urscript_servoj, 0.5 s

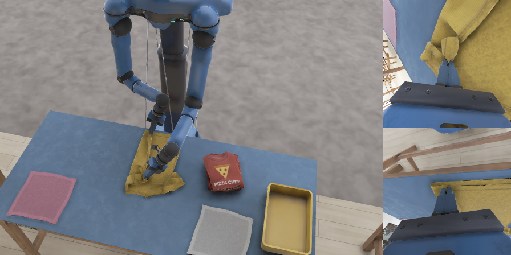R joints -58 -11 112 -24 -104 53, 298 -29 28, 29 -26 -92, 5 96 -26, 3. L joints -8 16 77 32 -69 32, 597 28 34, 31 -55 -77, -37 68 -63, 3. Torso joints 686. Base. Camera 1587 454 1691, -63 -12 -77, -21 98 1
servoj([-1.0142, -0.1843, 1.9528, -0.4114, -1.8216, 0.9315]) # right
rq_move(246) # right
servoj([-0.1430, 0.2713, 1.3410, 0.5654, -1.2061, 0.5556]) # left
rq_move(246) # left
set_torso([0.686])
set_base([0.000, 0.000, 0.0000])

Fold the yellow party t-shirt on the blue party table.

servoj([-1.0166, -0.1846, 1.9524, -0.4111, -1.8221, 0.9338]) # right
rq_move(173) # right
rq_move(172) # left
